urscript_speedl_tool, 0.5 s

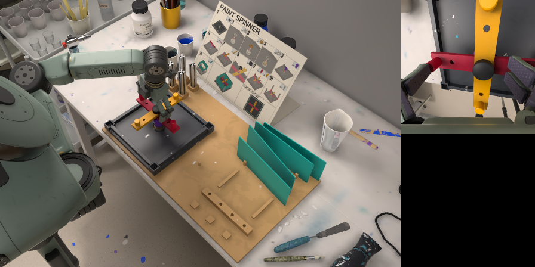R -171 1070 935, -15 98 16, 66 22 -72, 120. Camera 1195, -1 80 61, 100 1 0

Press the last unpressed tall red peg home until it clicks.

speedl(in_tool([0.000, 0.006, 0.037, -0.01, 0.00, 0.00]), a=5)
rq_move(0)
